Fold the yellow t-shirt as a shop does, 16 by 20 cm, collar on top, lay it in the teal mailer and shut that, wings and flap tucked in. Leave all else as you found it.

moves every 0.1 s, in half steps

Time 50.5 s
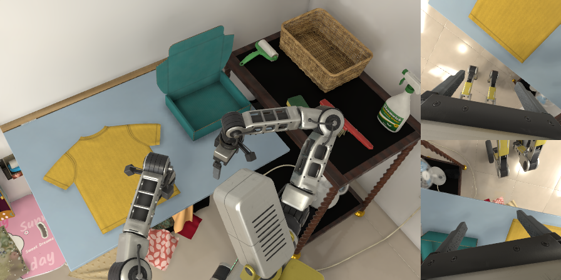C555 R537821447500600500448500415110e609771459 L486818409500600500552500585110e475776339

hold
B500500506
B500500520
B500500537
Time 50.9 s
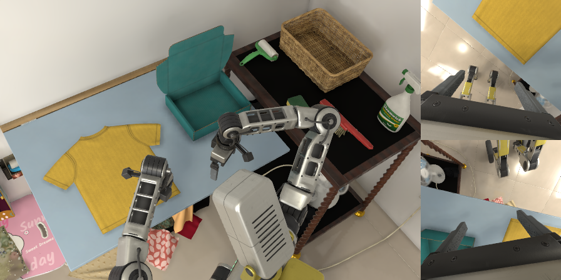C555 R534821446500600500451500413110e606771460 L484818405500600500549500587110e475776336

R498500499 L498500499 B500500551
R498500499 B500500559
R498500499 L500500497 B500500559
B500500552
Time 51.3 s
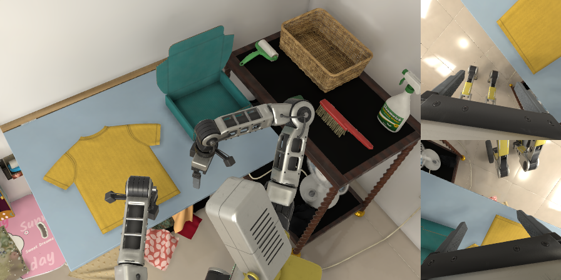C555 R517821438500600500467500406110e587770464 L475818389500600500533500595110e479776320

B500500538
L500500503 B500500520
R502500501 B504500505
L500500503 B513500499
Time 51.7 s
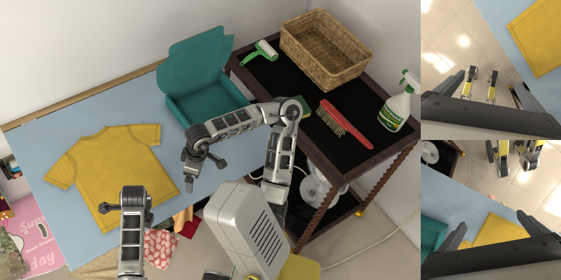C555 R512820435500600500472500404110e578770465 L472817385500600500528500596110e481776314

B525500498
L497502500 B538500499
B548500499
B555500499
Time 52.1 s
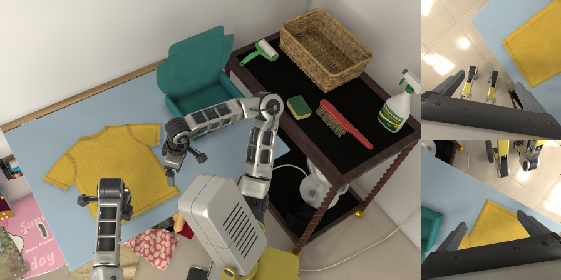C555 R498821440500600500472500404110e564771470 L458818389500600500528500596110e466776319

B560500499
B563500499
B562500499
B558500498
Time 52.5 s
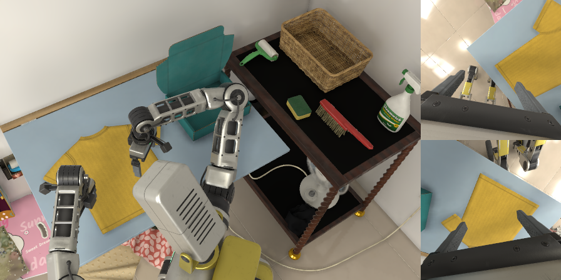C555 R472821448500600500472500404110e538771477 L432818397500600500528500596110e440776327

B551500498
B543500499
B533500500
B521500500
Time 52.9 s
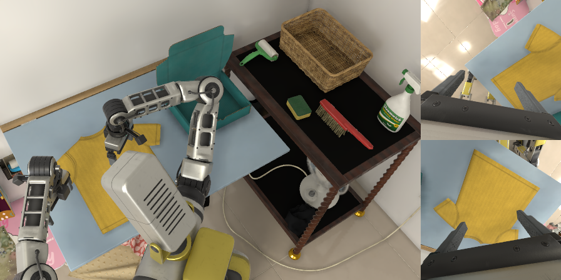C555 R452821454500600500471500404110e519771483 L412818404500600500528500596110e420776332

B509500499
B501500494
B499500484
R502500501 B500500472
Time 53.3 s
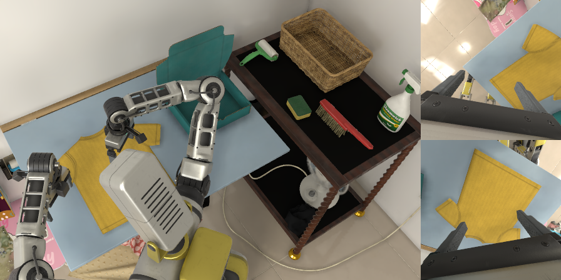C555 R454821456500600500468500405110e520771483 L412818407500600500532500595110e418776335

B500500461
R502500501 L500500503 B500500451
B501500442
R502500501 B501500434
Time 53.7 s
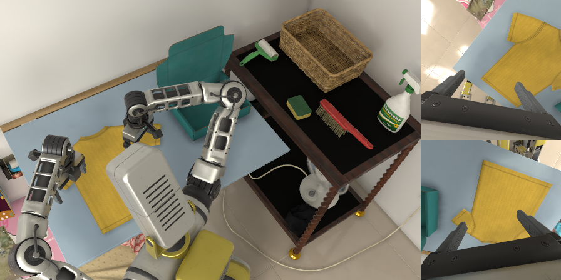C555 R466821462500600500456500410110e536771480 L418818419500600500544500590110e414776349

B500500429
B500500426
B500500425
B500500425
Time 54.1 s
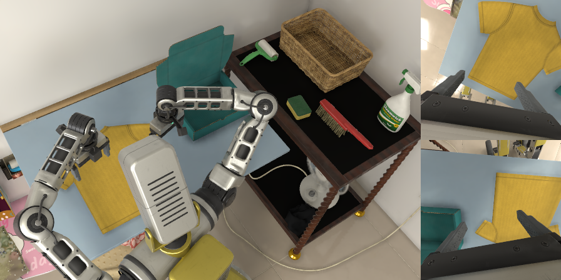C555 R491821469500600500434500425110e561771470 L434818440500600500566500576110e411776370

B500500428
B500500433
L500500500 B500500439
B500500447
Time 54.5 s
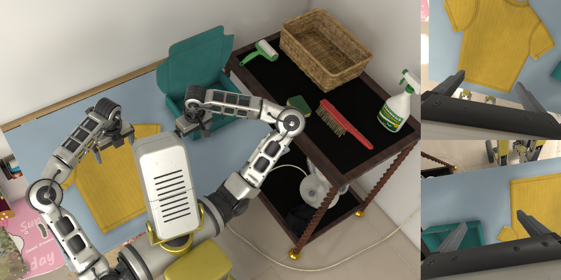C555 R512821470500600500421500439110e580771457 L450818453500600500579500561110e413776390

B500500457
L498500499 B500500468
B500500480
R497500500 B500500491
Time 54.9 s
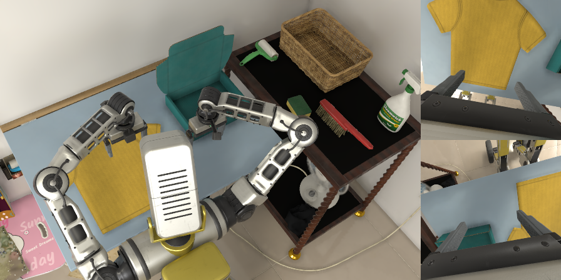C555 R520821469500600500416500446110e589771449 L457818458500600500584500554110e416776399

L498500499
hold
hold
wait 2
R502498501
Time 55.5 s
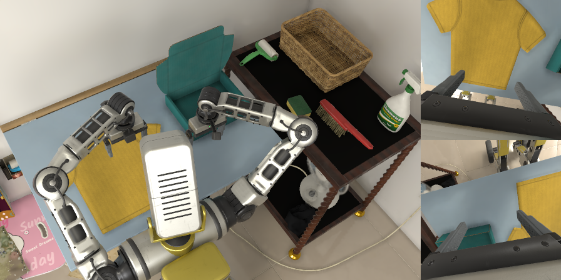C555 R520821469500600500416500446110e589771448 L457818458500600500584500554110e416776399

R503496502500504503500
R505494504501508506500
R505490506500510507500
R507488508500512510500e517508490
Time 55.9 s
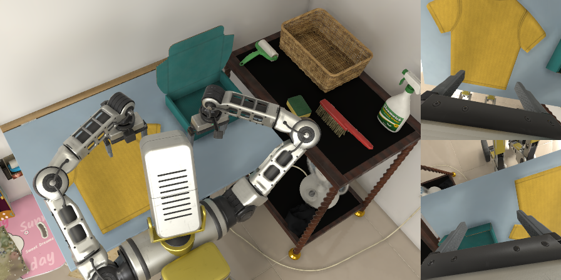C555 R521819471496600500413496452110e591772448 L457818458500600500584500554110e416776399

R508486509499514512500e522512487
R511484508499514514500e524518488
R512482511498516516500e527522488
R513478512497520520500e530524487
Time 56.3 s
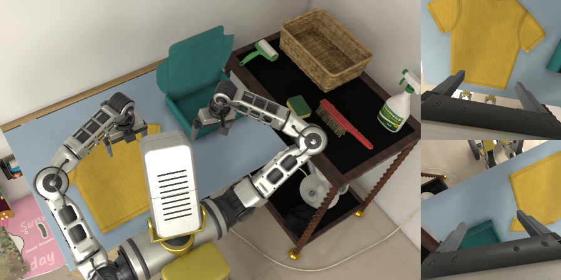C555 R524815473484599500408485463110e597776445 L457818458500600500584500554110e416776400

R513478512496522522500e531530488
R516478512495522524500e530534490
R515476514494520525500e530538490
R513476512492520527500e528542493
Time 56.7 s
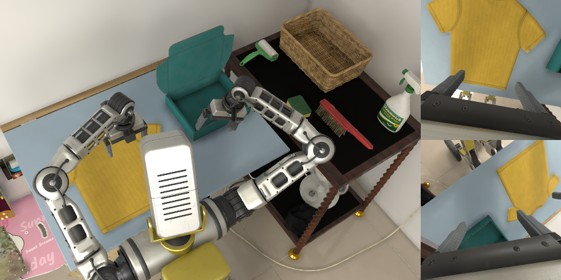C555 R527810476465594500408466479110e604784443 L457818458500600500584500554110e416776399

R513476512490520527500e527548498
R512476511488520529500e523548500
R509476512487518530500e520552503
R506474512486516532500e516556509
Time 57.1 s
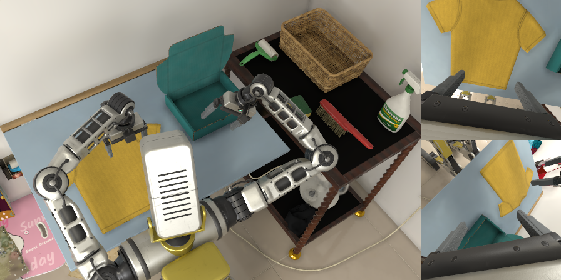C555 R529804478444583498417444496110e609795442 L457818457500600500584500554110e416776399

R502474511484512531500e509554514
R497474508483510530500e503554520
R492472507482508531500e498558526
R488470506480502530500e492552531
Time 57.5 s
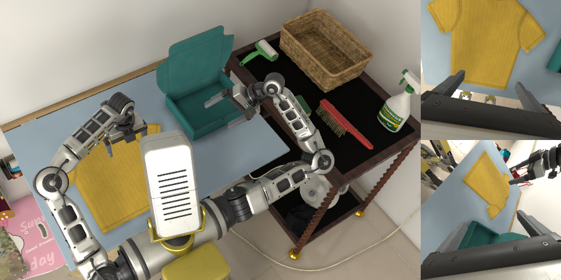C555 R528798480425566493433426511110e610808447 L457817458500600500584500554110e416776399

R482468504480498527500e482544537
R476468502481496526500e476542542
R471464498480494523500e469534544 Le502500501
R465464496481490518500e464524548
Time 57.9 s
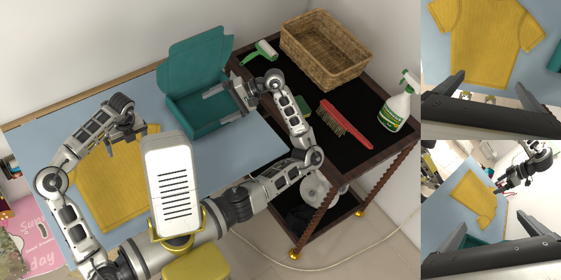C555 R524792481416552483446418519110e605816456 L457818458500600500584500554110e416776399

R452472497485486514500e453514553 Le501496498
R439498505492482504500e450504550 Le502498497
R431524509501480496500e450498547 Le501502498
R427542508508478489500e450492543 Le498502499
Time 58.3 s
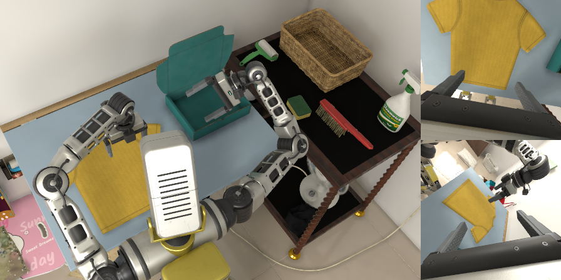C555 R509792481419548467445418516110e594818467 L457818458500600500584500554110e416775399

R428550506512478487500e451486536 Le498500499
R430552503515478484500e452482531
R434552498516480482500e451474529
R438552496517480480500e452468524
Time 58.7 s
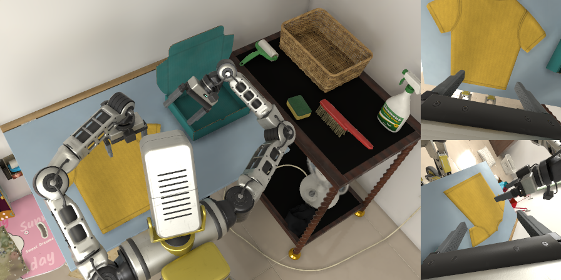C555 R494804481432562460433425497110e583814475 L457818458500600500584500554110e416775399

R445550497518480479500e452466521
R452550497521482478500e455464517
R460550497521482478500e459462512
R467546500522484477500e460458507
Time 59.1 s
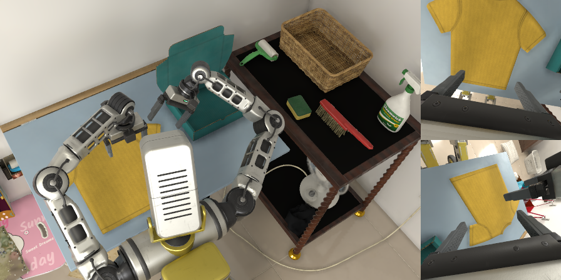C555 R484815481450578462424440475110e572806479 L457818458500600500584500554110e416775399

R474542505522486477500e459456504
R481540508522486477500e466456499
R489536512522488477500e467458498
R494532515521490478500e469460494
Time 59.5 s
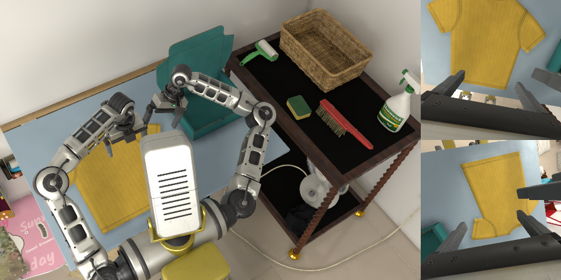C555 R480823483469591473418460459110e564796479 L457818458500600500584500554110e416775399

R500528517521490478500e473460492
R503522520520492480500e477462490
R507518520519494482500e478464489
R509514522519494482500e481468488
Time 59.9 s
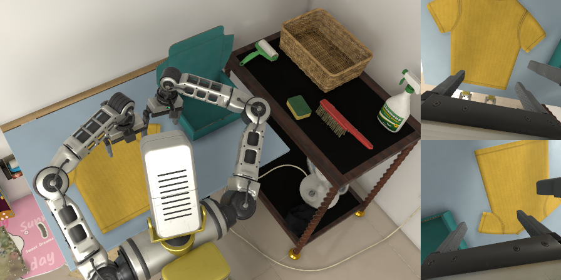C555 R481828487483597484416477450110e558788477 L457818458500600500584500554110e416775399

R509510522516496485500e484470488
R510506520514496485500e486474489
R513504520512498487500e487478490
R511504516510498490500e492482491
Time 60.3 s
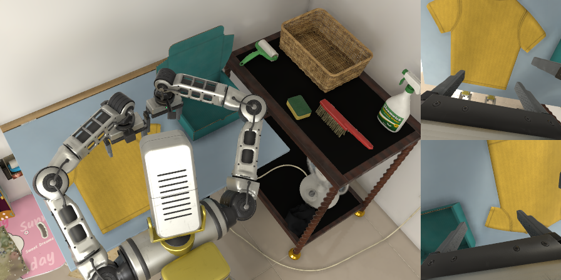C555 R483830492496600496416494446110e555782475 L457818458500600500584500554110e416775399

R509502512509498492500e493486492
R507500510508498493500e495488494
Re496492495
R502500504501500498500
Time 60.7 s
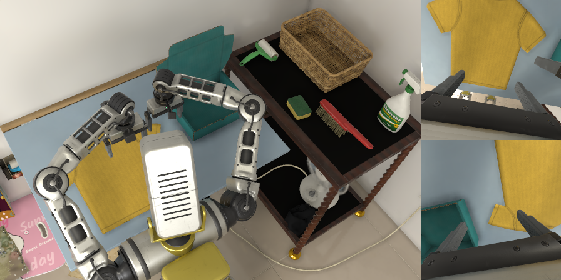C555 R485830493500600500417499445110e554779473 L457818458500600500584500554110e416775399

hold
hold
R498510503500500500494 L512514497500500500494
R494520508500500500486 L526528492500500500485
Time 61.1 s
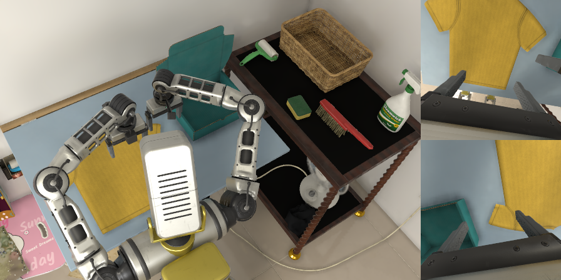C555 R484831494500600500417500445096e554780473 L459820457500600500584500554095e416775399

R492526514 L534538488
R491530516500500500490 L540542487500500500490
R491534516 L545548486
R490538517500500500489 L549552484500498500488
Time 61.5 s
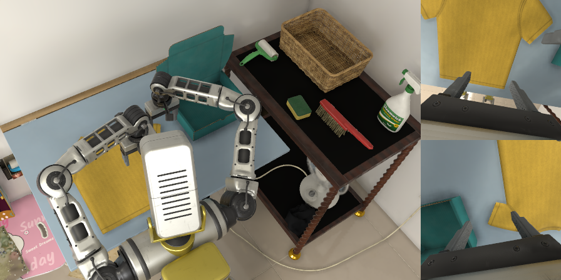C555 R482838498500600500417500445075e551783475 L468830454500600500584500554074e417777402

R487540520 L552556484
R489542522502500501489 L555560483500500500488
R489544522 L556560482
R489542522500500500490 L556558482500498500490
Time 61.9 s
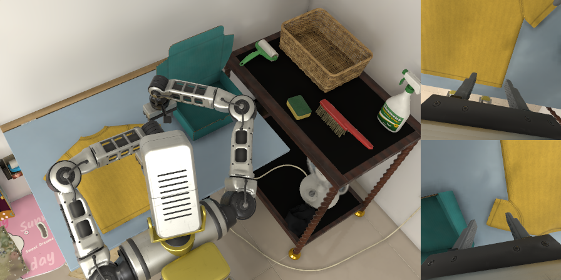C555 R480848502500600500417500445054e548787478 L480843450499600500584500554051e422780407

R487540520e481512506 L555558483
R488538519500500500492 L551554485501500498491
R491536516 L545550486
R491532516502500501494 L541544488500500500494
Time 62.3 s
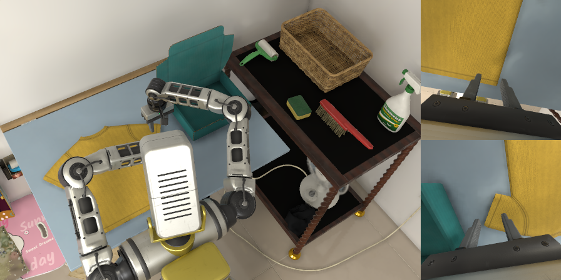C555 R477856506500600500417500445040e544791479 L491854447500600500584500555036e429784412

R492526514 L537538488e529508514
R494520511 L530530490e524504511
R496514505 L516516495
hold
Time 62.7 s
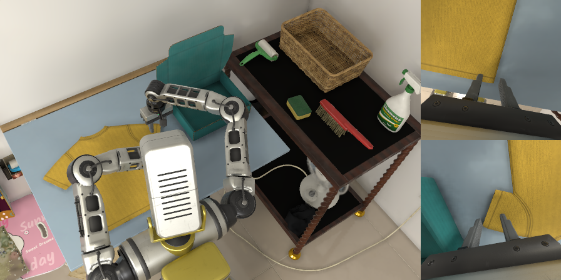C555 R476860508500600500417500445040e542793480 L496860445499600500584500555036e434785415

hold
L500500500
R500500500 L500502500
R502510501 L500512500
R502522501 L500522500
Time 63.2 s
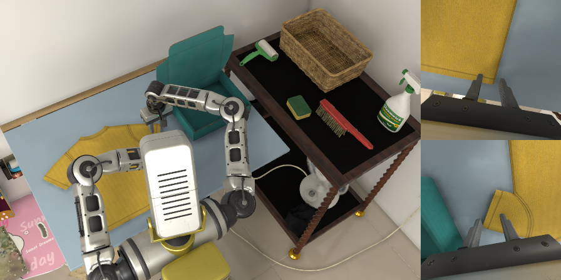C555 R477861508500600501417500445040e542793480 L496862445500600500584500555036e434786415

R502524501 L500524500
R502518501 L500518500
R502512501 L500512500
R500510500 L500508500
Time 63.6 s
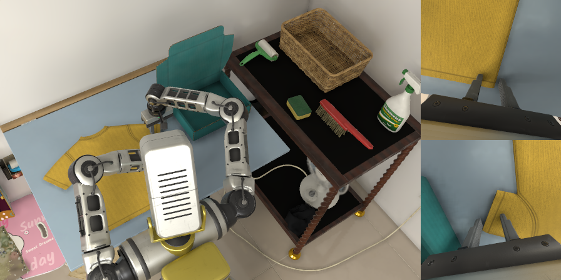C555 R477865509500600500417500445040e542795481 L496865445500600500584500555036e434788416

R500506500 L500506500
R500504500 L500506500
hold
hold
R498502499498500499493 L498504499498500499495
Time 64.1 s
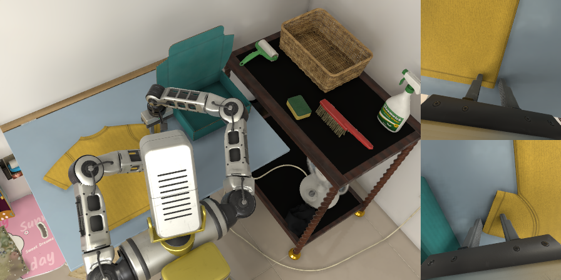C555 R477866509500600501417500445040e542796481 L496865445499600500584500555036e434788416

R497502498498500499490 L496504499498500499491
R495502496 L496504499
R495502496500500500493 L497504498501500498494
R494502498 L494504498
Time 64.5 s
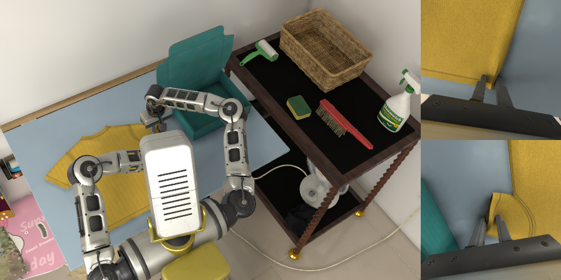C555 R476866508500600500417500445023e541796481 L496865445500600500584500555021e433788416

R494502498500500500496 L494504498500500500496
R495502496 L495504496
R495502496500500500495 L495504496500500500495
R495502496 L494504495
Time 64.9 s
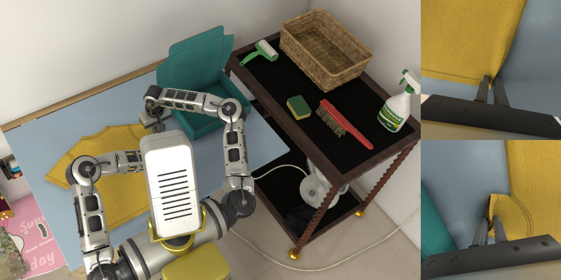C555 R475866507500600500417500445014e540796481 L495865444500600500584500555012e432788416

R494502498500500500496 L494504495500500500497
R494502498 L494504498
R495502496500500500497 L494504498500500500497
R495502496 L494504495
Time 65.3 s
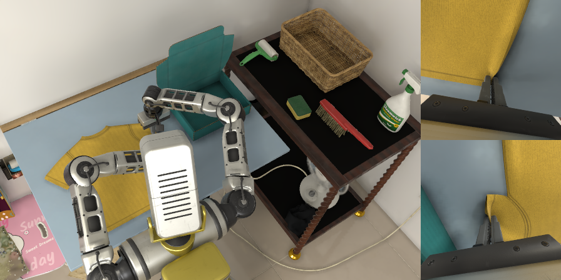C555 R474866507500600500417500445004e539796481 L494865444501600500584499555004e431788415

R495502496500500500504 L495504496499500502503
L497504498
R497502500500500500497
L498504499500500500495
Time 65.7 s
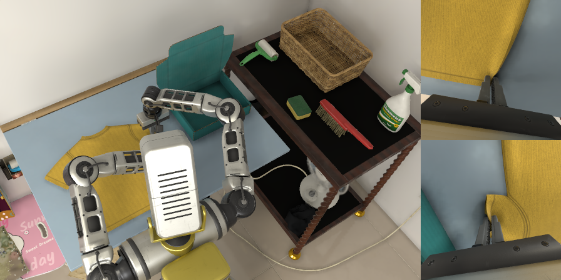C555 R473866506500600500417500445006e539796481 L493865443500600500584500555005e431788415

hold
hold
L498504499
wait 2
R498490499 L498498499
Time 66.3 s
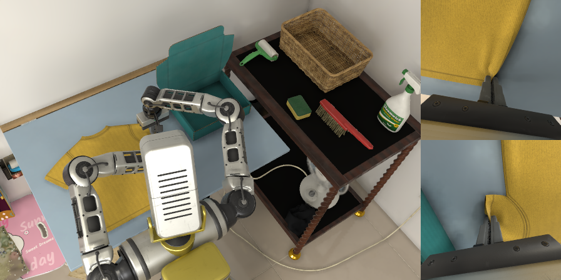C555 R473866506500600500417500445003e539796481 L493865443500600500584500555004e431788415

R497476498 L498492499
R495468496 L498490499
R494468495 L497490498
R491468496 L496488499
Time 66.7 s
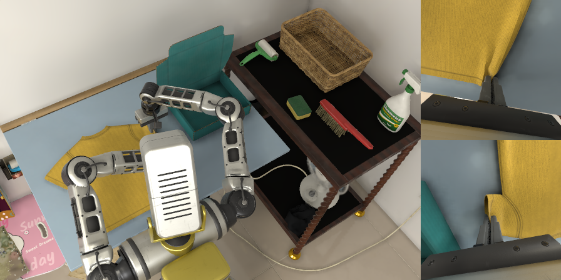C555 R472859505500600500417500445003e539793480 L493863443500600500584500555004e430787414

R488466493 L496488499
R483466490 L495488496
R478466486 L494488495
R473466482e477480488 L492488494
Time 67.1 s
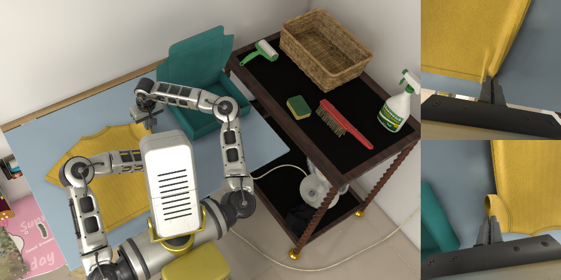C555 R468851503500600500417500445003e536790478 L491860442500600500584500555004e429785413

R470468480e474480485 L489488492
R465470476 L486488492
R462474474 L486490492e488488489
R459478472 L487492490
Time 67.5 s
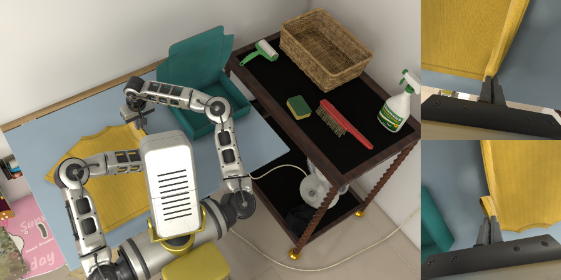C555 R460845497500600500417500445003e529787475 L489858440500600500584500555004e426784411

R456480469 L486492489
R451486469 L483494490
R450492467 L483496490
R450498467 L483498490
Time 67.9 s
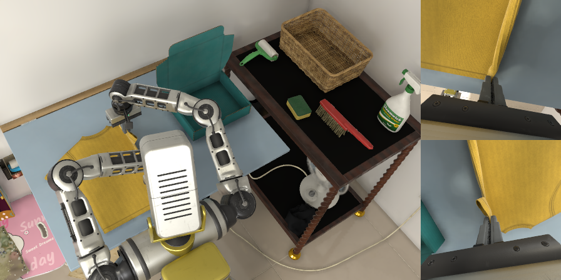C555 R449842490500600500417500445003e520786472 L485857438500600500584500555004e423782408

R450504467 L484500488
R452508467 L484502491
R454514468 L484504491
R456520472 L486504489
